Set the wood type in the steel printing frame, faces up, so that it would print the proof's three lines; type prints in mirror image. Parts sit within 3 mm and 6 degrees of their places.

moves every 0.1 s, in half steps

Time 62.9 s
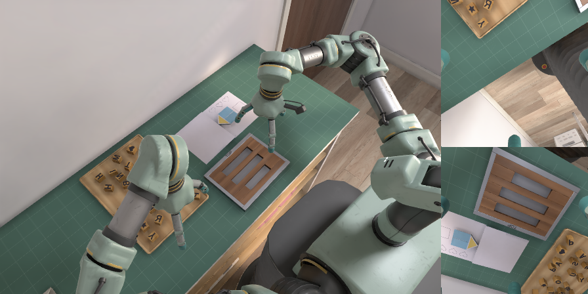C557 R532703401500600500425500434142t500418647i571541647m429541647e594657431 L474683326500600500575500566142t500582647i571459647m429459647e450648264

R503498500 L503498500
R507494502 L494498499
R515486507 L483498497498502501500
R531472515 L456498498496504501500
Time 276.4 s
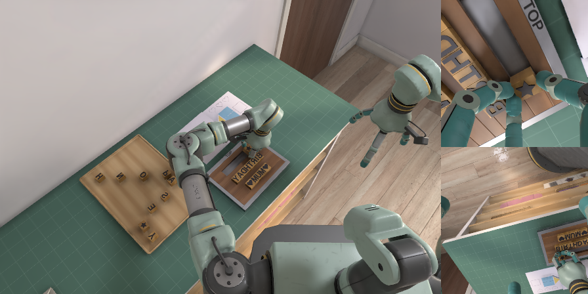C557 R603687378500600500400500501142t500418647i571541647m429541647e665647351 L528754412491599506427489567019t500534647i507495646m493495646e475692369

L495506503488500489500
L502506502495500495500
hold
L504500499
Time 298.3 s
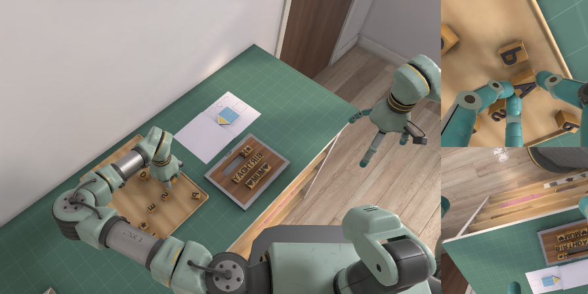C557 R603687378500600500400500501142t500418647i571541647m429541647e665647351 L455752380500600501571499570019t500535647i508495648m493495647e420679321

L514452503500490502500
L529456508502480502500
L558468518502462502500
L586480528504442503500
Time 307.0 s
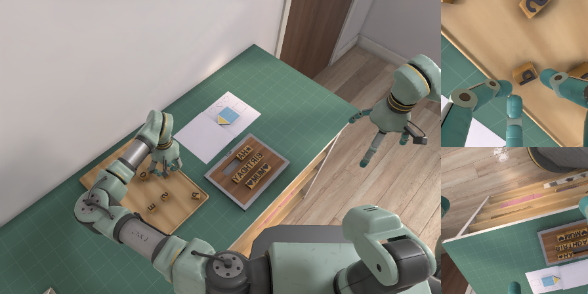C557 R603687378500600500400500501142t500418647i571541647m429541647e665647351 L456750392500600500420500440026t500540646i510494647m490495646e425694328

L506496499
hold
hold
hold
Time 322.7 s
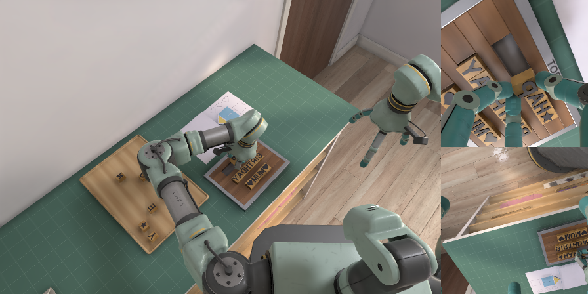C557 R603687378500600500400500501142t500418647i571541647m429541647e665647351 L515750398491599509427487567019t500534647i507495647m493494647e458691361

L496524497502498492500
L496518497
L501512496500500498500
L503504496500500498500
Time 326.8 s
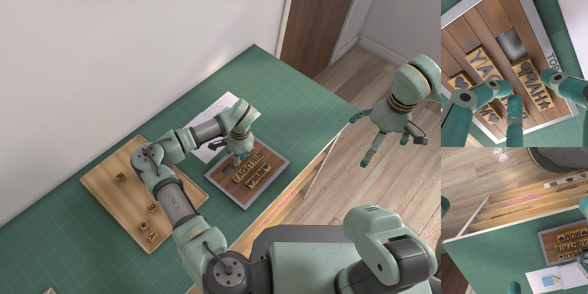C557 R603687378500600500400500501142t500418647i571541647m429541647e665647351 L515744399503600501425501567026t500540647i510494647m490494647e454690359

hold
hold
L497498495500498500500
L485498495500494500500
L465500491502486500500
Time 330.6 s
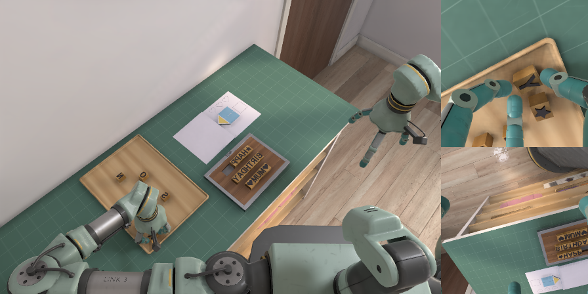C557 R603687378500600500400500501142t500418647i571541647m429541647e665647351 L450755338500600500434500425026t500540647i510494647m490494647e411675282

L502508498
hold
hold
hold
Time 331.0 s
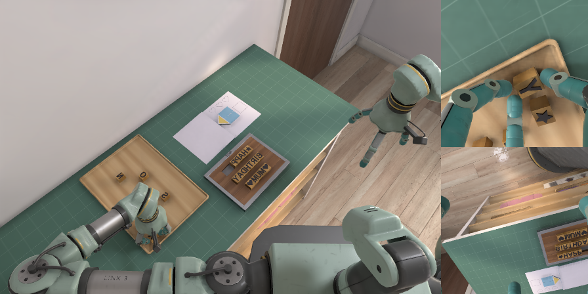C557 R603687378500600500400500501142t500418647i571541647m429541647e665647351 L450757338500600500434500425026t500540647i510494647m490494647e411675283

Lt500494500i497502500m503502500
hold
Lt500495499
Lt500495499i498502499m504502499
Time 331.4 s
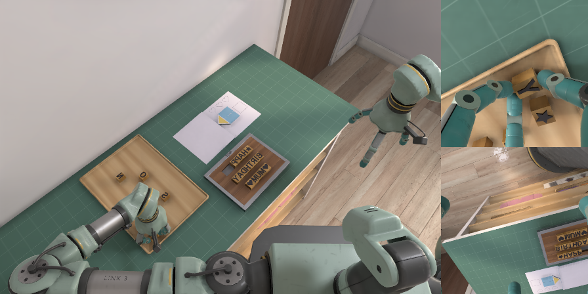C557 R603687378500600500400500501142t500418647i571541647m429541647e665647351 L450756338500600500434500425021t500536647i508495648m491495648e411675283

Lt500493498i497503498m505502498
Lt500491498m506503497
Lt500491497i497504497m505504497
Lt500490497i497505497m503505497
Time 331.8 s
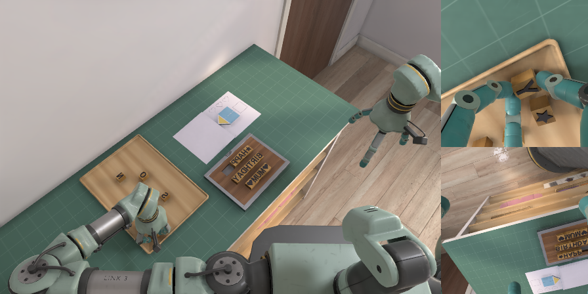C557 R603687378500600500400500501142t500418647i571541647m429541647e665647351 L450756338500600500434500425019t500534647i508494647m494494647e411675283

Li496507496m502506497
hold
hold
L502486498
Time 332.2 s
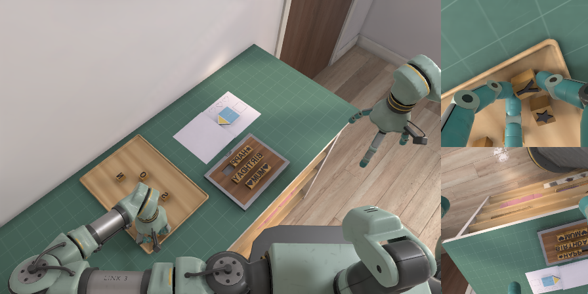C557 R603687378500600500400500501142t500418647i571541647m429541647e665647351 L450756338500600500434500425019t500534646i507495647m493495647e411675283

L502474498
L502460498
L502454498
L511454504500506500500
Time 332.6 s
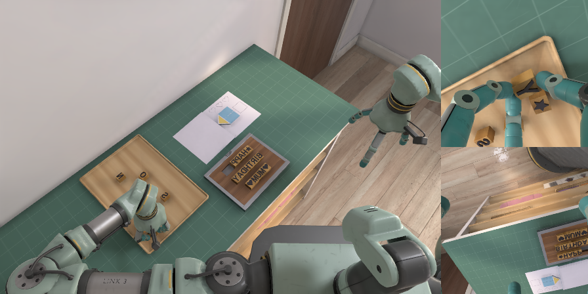C557 R603687378500600500400500501142t500418647i571541647m429541647e665647351 L450750338500600500434500425019t500534646i507495647m493495647e412675281

L523456517502516502500
L547468538502532502500
L569480559501548504500
L593492581503566505500e518522651
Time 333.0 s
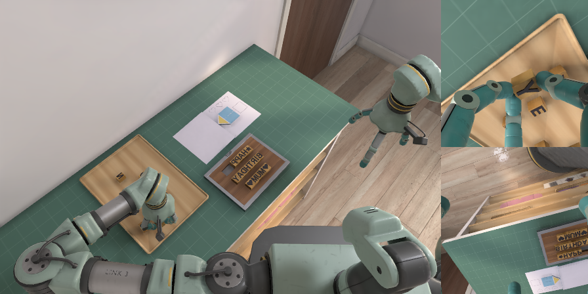C557 R603687378500600500400500501142t500418647i571541647m429541647e665647351 L458746345499600501420499440019t500534646i507495647m493495647e412676290

L611496597503580507500
L619496605503588507500
L625496606502590509500
L627498604502590509500
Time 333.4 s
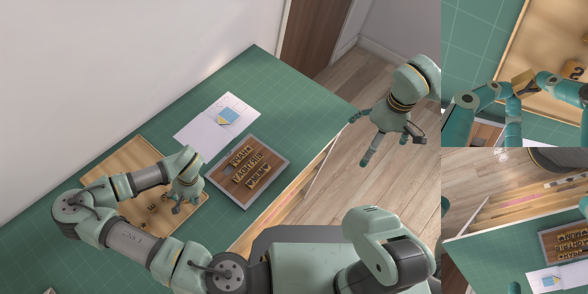C557 R603687378500600500400500501142t500418647i571541647m429541647e665647351 L478746364496600503401496488019t500534646i507495647m493495647e419679321

L625500604502588509500
L623504603500588508500
L618506602500584508500
L607510592500576508500e612486609
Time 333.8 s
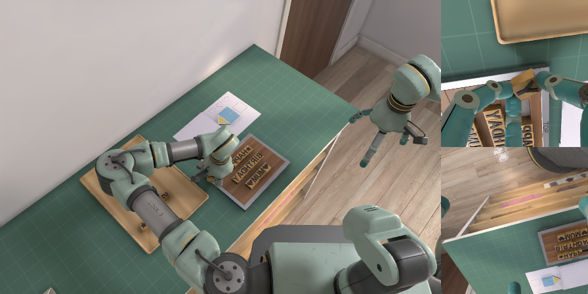C557 R603687378500600500400500501142t500418647i571541647m429541647e665647351 L498747382493600506408491539019t500534646i507495647m493495647e437679347

L592510578500566508500
L571510560501552506500
L553508542501538504500
L532506525500524502500
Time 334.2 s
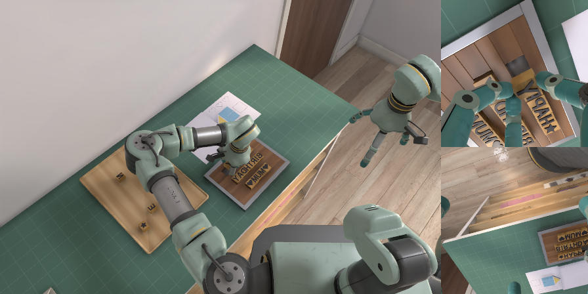C557 R603687378500600500400500501142t500418647i571541647m429541647e665647351 L511749393491599508425488565019t500534646i507495647m493495647e452676359

L516504512
L505502503
L500500500502502500500
hold
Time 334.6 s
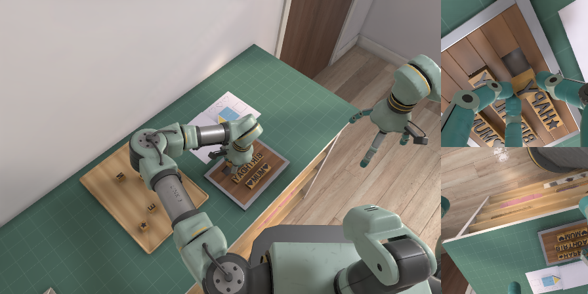C557 R603687378500600500400500501142t500418647i571541647m429541647e665647351 L512750394491599508427488567019t500534646i507495647m493495647e454677361

hold
hold
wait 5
L496508497498500498500
L495518497
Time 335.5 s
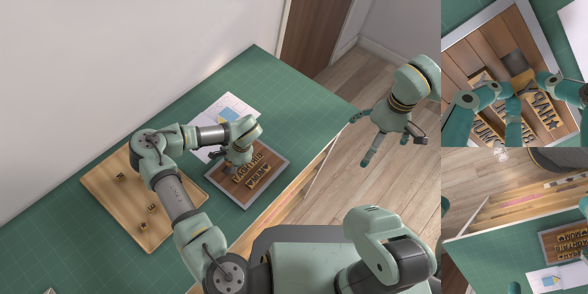C557 R603687378500600500400500501142t500418647i571541647m429541647e665647351 L512750394492599508427488568019t500534646i507495647m493495647e454677361

L495524497496500497500
L498520498
L503512496
L503504495500500498500
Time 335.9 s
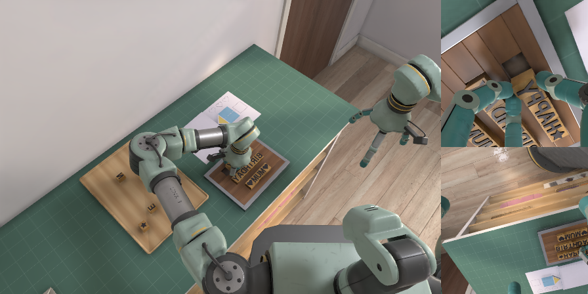C557 R603687378500600500400500501142t500418647i571541647m429541647e665647351 L511754394492599507427490568019t500534646i507495647m493495647e454680360

L500498498494500491500
L496498501487500483500
L495502505485500485500
L497506504490500490500
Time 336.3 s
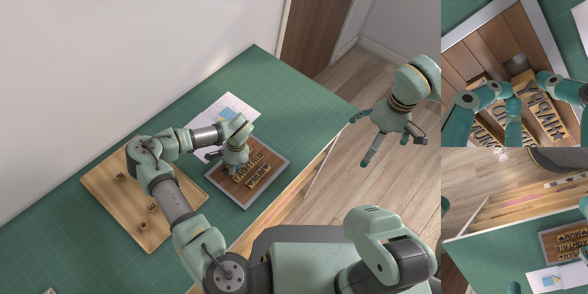C557 R603687378500600500400500501142t500418647i571541647m429541647e665647351 L511755394500600500427500568019t500534646i507495646m493495647e452681359

L502506502495500495500
L504502501
L504500499
hold
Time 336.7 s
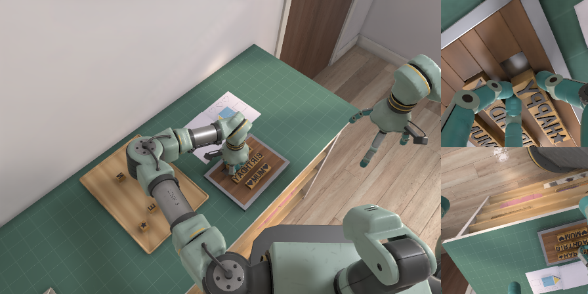C557 R603687378500600500400500501142t500418647i571541647m429541647e665647351 L512756395502600499427502568019t500534646i507495646m493495647e452682359

hold
L501498496
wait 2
L503498495
hold
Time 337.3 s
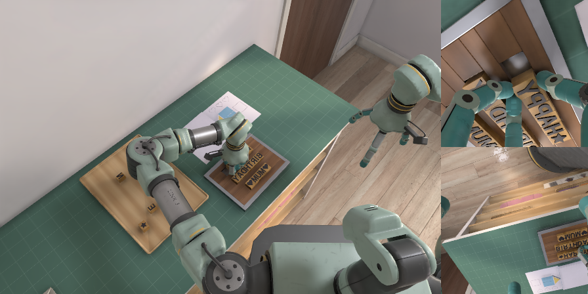C557 R603687378500600500400500501142t500418647i571541647m429541647e665647351 L512756395502600499427502568019t500535646i507495646m493495646e452683359

hold
Lt500499500m500501500
Lt500497500i497504498
Lt500495500i498503499m500501501
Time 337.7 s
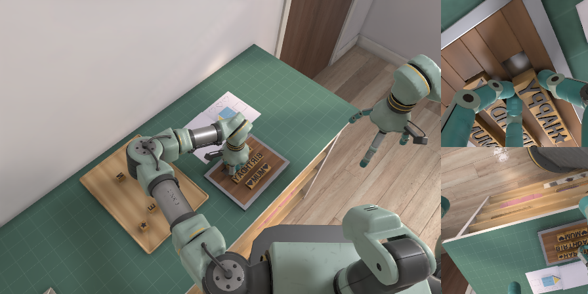C557 R603687378500600500400500501142t500418647i571541647m429541647e665647351 L512756395502600499427502568020t500537647i507497646m493496647e452683359

L500498498t500502500i503497500m498499500
Lt500504499
Lt500504498m497498500
Lt500504498m499499499
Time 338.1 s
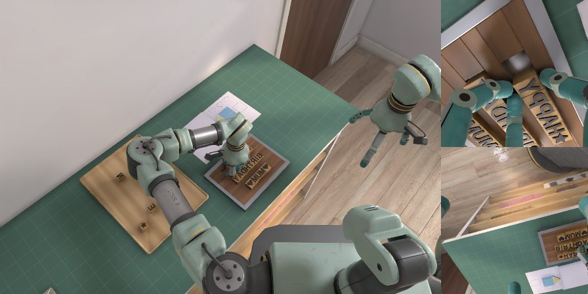C557 R603687378500600500400500501142t500418647i571541647m429541647e665647351 L512756395502600499427502568025t500540646i509494646m491495647e452683359

Lt500501500m500499500
Lt500499501i500500501
Lt500498501m499500500
hold
Lt500499500
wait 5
L498496500
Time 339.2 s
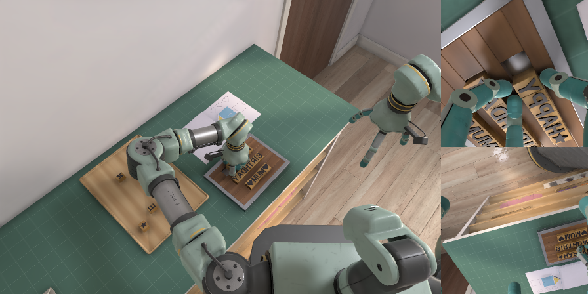C557 R603687378500600500400500501142t500418647i571541647m429541647e665647351 L512756395502600499427502568026t500540647i510494647m490494646e452683359

hold
hold
hold
L500488498
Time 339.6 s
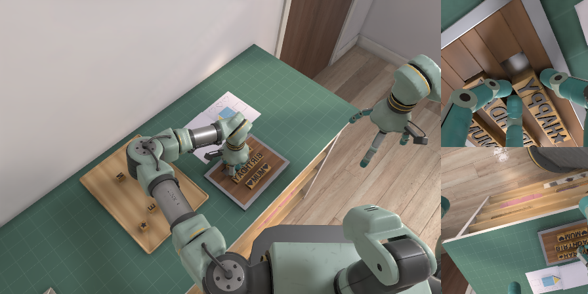C557 R603687378500600500400500501142t500418647i571541647m429541647e665647351 L512756395502600499427502568026t500540647i510494647m490494646e452683359

L501476496
L501464496
L499458496
L490456490
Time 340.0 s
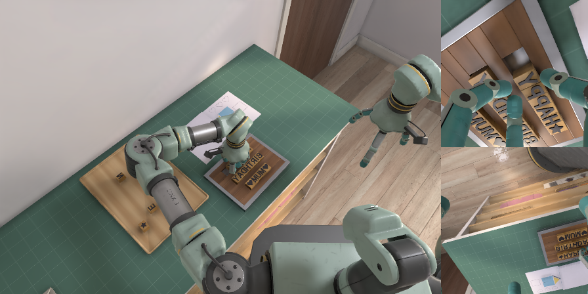C557 R603687378500600500400500501142t500418647i571541647m429541647e665647351 L512751395502600499427502568026t500540647i510494647m490494646e451680359

L475460481
L451470459500502500500
L425482439500504500500
L397492417
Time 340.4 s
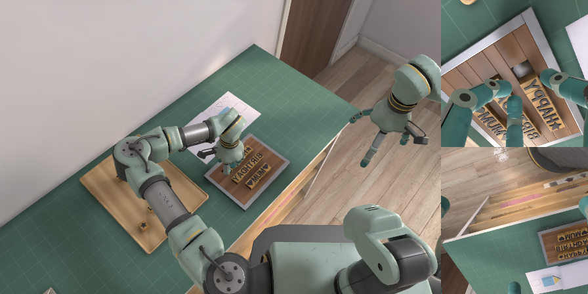C557 R603687378500600500400500501142t500418647i571541647m429541647e665647351 L505746389502600499427502569026t500540647i510494647m490494646e444677353

L377496403500504502500
L365498394500506502500
L363498392500506502500
L364500390500506502500
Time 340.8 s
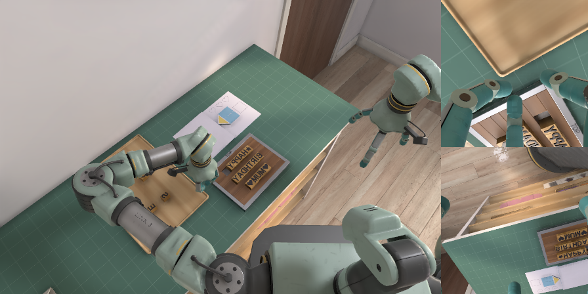C557 R603687378500600500400500501142t500418647i571541647m429541647e665647351 L483745372501600500430501571026t500540647i510494647m490494646e425676332

L364502390500506502500
L367504393500506502500
L371506395500506502500
L385508406
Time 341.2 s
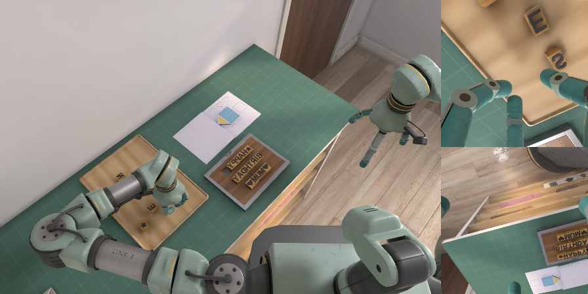C557 R603687378500600500400500501142t500418647i571541647m429541647e665647351 L459746354501600500432501573026t500540647i510494647m490494646e413676301

L399510418500504502500
L423510437
L444510454
L467508473
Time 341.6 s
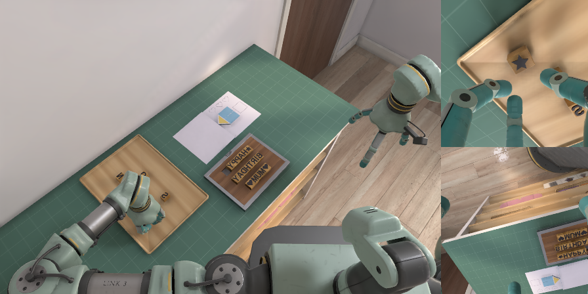C557 R603687378500600500400500501142t500418647i571541647m429541647e665647351 L444749341500600500433500575026t500540647i510494647m490494646e412677280

L483504484
hold
L499498496
hold
hold
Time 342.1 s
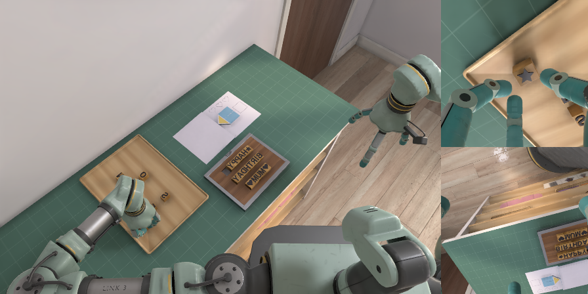C557 R603687378500600500400500501142t500418647i571541647m429541647e665647351 L442750340500600500433500575026t500540647i510494647m490494646e412677277

hold
hold
L504498499
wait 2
L503496496
hold
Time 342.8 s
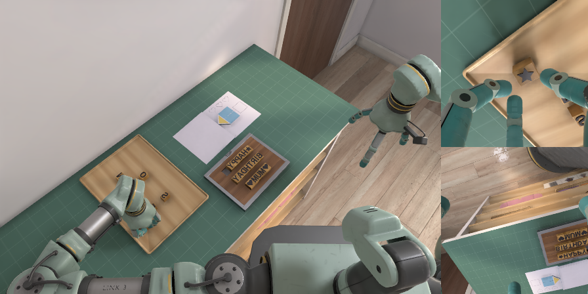C557 R603687378500600500400500501142t500418647i571541647m429541647e665647351 L442750340500600500433500575026t500540647i510494647m490494646e412677278

hold
L500508498500502500500
L500518498
L500526498
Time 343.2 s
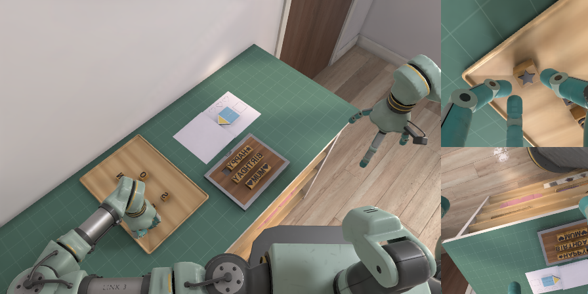C557 R603687378500600500400500501142t500418647i571541647m429541647e665647351 L442752339500600499434501575026t500540647i510494647m490494646e412677278

L500528498
L500522498502500500500
L500516498
L502508498
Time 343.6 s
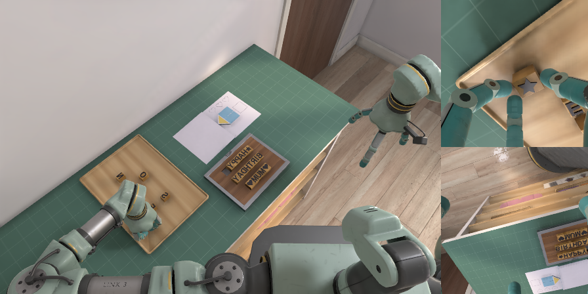C557 R603687378500600500400500501142t500418647i571541647m429541647e665647351 L442756339500600500434500575026t500540647i510494647m490494646e412677279

hold
hold
hold
Lt500494500i497502500m503502500
L500496498
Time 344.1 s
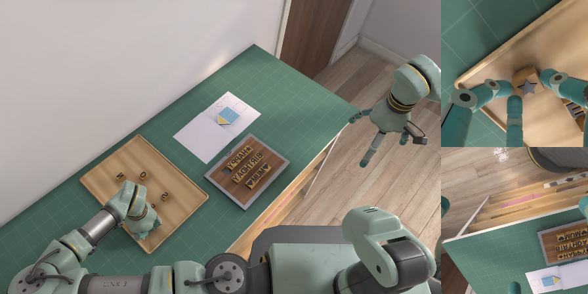C557 R603687378500600500400500501142t500418647i571541647m429541647e665647351 L442756340500600500434500575025t500539647i510494647m490494646e412677279

hold
Lt500495500i498502499m503502500
Lt500493499i497503498m503502500
Lt500491499i496505497
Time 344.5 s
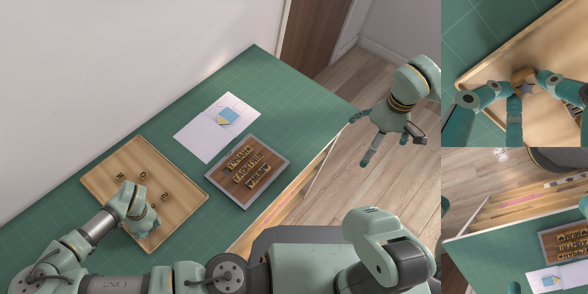C557 R603687378500600500400500501142t500418647i571541647m429541647e665647351 L442756340500600500434500575020t500535647i508495647m492495648e412677279

Lt500490498i496506497m504503499
Lt500491497i495507496m504505497
Lt500492497i496508496
hold
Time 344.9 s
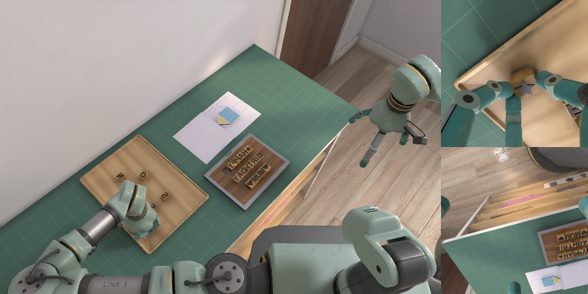C557 R603687378500600500400500501142t500418647i571541647m429541647e665647351 L442756340500600500434500575019t500534647i507495647m493495648e412677279

hold
hold
L502486498
L502474498
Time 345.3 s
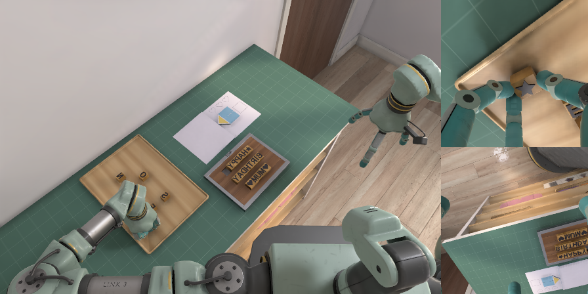C557 R603687378500600500400500501142t500418647i571541647m429541647e665647351 L442756339500600500434500575019t500535647i508495647m493495647e412677279

L502460498
L504454499e501504494
L511454504
L525458516
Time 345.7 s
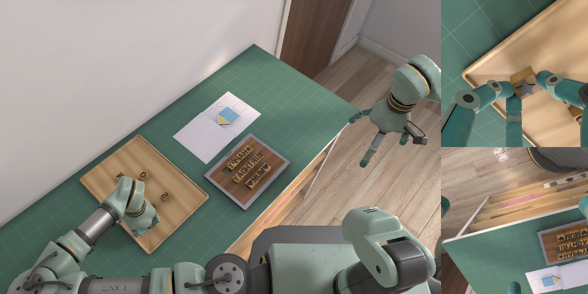C557 R603687378500600500400500501142t500418647i571541647m429541647e665647351 L442749340500600500434500575019t500535647i508496647m493495647e412677277

L550468533502498502500
L575480552
L599490572503496505500e509492641
L617496586503494505500e524488670
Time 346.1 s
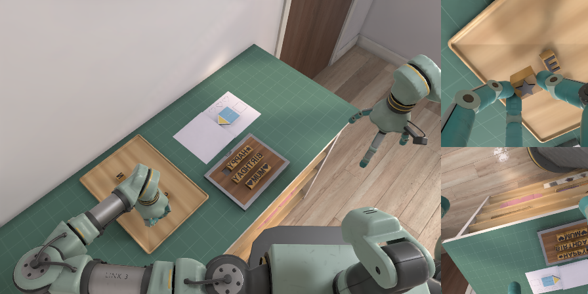C557 R603687378500600500400500501142t500418647i571541647m429541647e665647351 L453745348499600501433498574019t500535647i508496647m493495647e412677291

L630496593505494505500e543490687
L633498595505494505500e561492688
L636498594507494506500e576496681
L633500595507494504500
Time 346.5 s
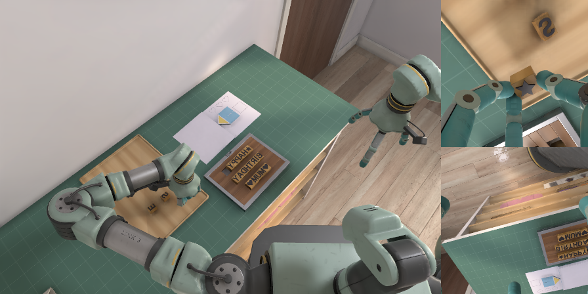C557 R603687378500600500400500501142t500418647i571541647m429541647e665647351 L475746365495600503431494572019t500535647i508496647m493495647e421675323

L632504593507494504500
L626508590505494503500
L616508581505494503500
L600510570
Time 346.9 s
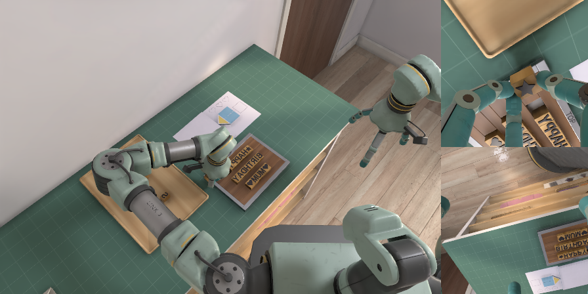C557 R603687378500600500400500501142t500418647i571541647m429541647e665647351 L496747381492599506428490569019t500535647i508496647m493495647e438676348

L577510553504498501500
L555508538504498501500
L532506521
L516504510
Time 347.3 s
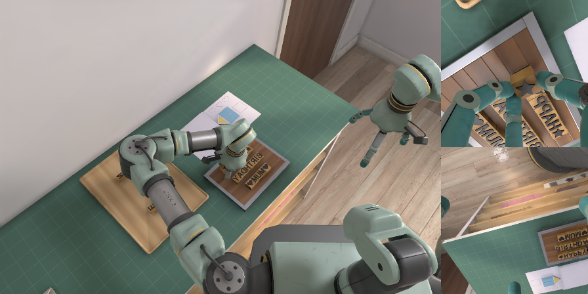C557 R603687378500600500400500501142t500418647i571541647m429541647e665647351 L508749390491599508427488568019t500535647i508496647m493495647e449678357

L505502503
L502500500
hold
hold
hold
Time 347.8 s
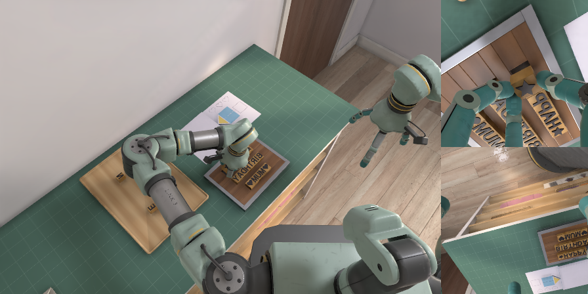C557 R603687378500600500400500501142t500418647i571541647m429541647e665647351 L509750390491599508427488567019t500535647i508496647m493495647e450679358

hold
hold
L496498497
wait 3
L501506496504500501500
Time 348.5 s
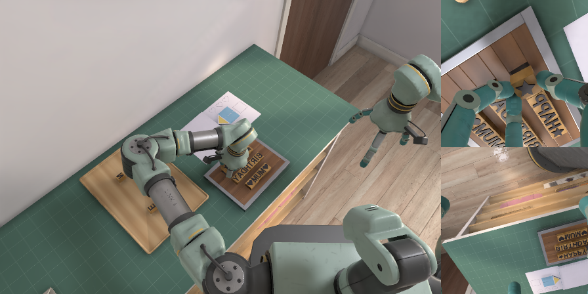C557 R603687378500600500400500501142t500418647i571541647m429541647e665647351 L508750390491599508427488567019t500535647i508496647m493495647e450679358

L500514498
L500518498504500503500
L502514500
L504510501
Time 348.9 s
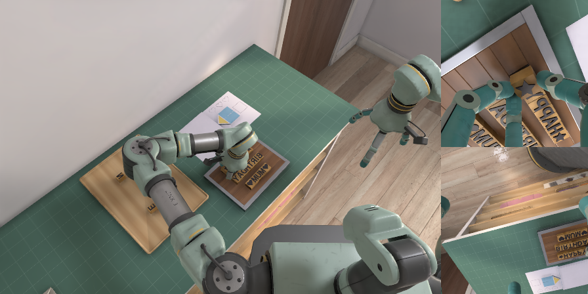C557 R603687378500600500400500501142t500418647i571541647m429541647e665647351 L508752390490599510427486567019t500535647i508496647m493495647e450680358

hold
L504504501
L502504498
hold
